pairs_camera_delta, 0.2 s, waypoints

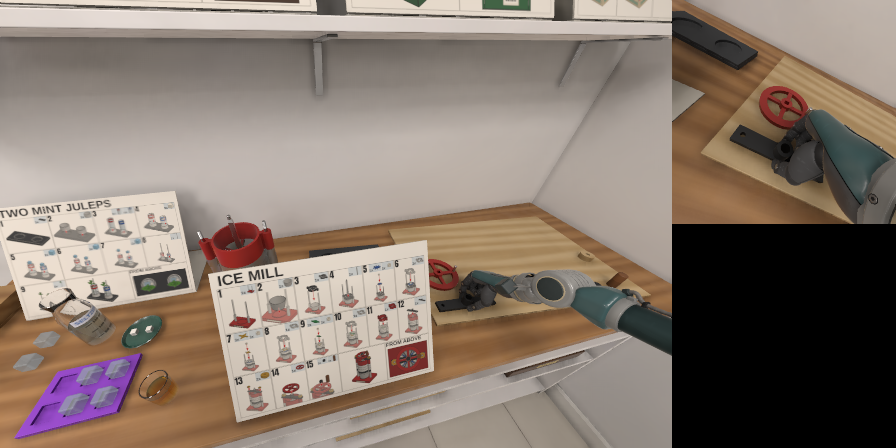R 362 213 620, -24 79 56, -14 -60 79, 11, tips 16 28 124, 15 65 125, 7 43 65, -9 41 57, -21 41 52. Base. Head 3 37. Camera 571, 0 -80 -61

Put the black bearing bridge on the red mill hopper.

position x=+0 y=-6 z=-5 grip=-11 thumb thumb_x=+4 thumb_y=+34 thumb_z=-14 index index_x=+6 index_y=-32 index_z=-14 middle middle_x=+0 middle_y=+1 middle_z=-2 ring ring_x=-1 ring_y=+1 ring_z=-1 little little_x=+0 little_y=+1 little_z=-2 | base forward=+0 left=+0 turn_left=+0.0 | head pan=-0.1 tilt=+0.0
